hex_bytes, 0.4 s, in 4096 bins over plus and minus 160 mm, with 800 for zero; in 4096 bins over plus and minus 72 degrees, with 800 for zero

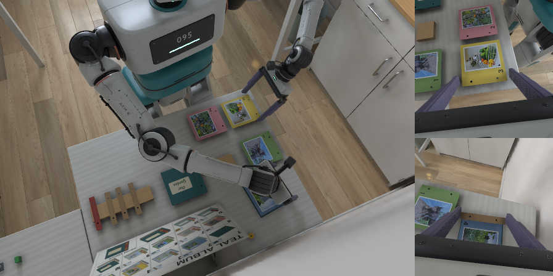R 289 972 295, 48 84 26, 47 0 -88, 115. L 209 992 615, -49 85 -20, -38 0 92, 128. Base. Camera 1024, 3 90 43, 100 -3 0

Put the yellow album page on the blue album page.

7CD80E86F8008008002C07E47F883A800800800000800800800
